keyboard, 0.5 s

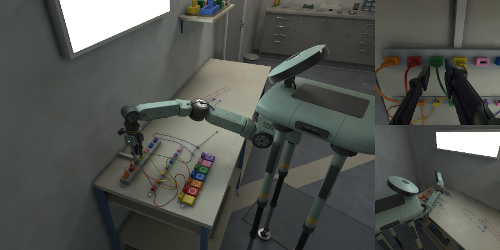R -265 859 965, 0 100 0, 38 0 92, 27. Base. Camera 1810, 0 57 82, 100 1 0

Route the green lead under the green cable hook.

> d22 r58 s9
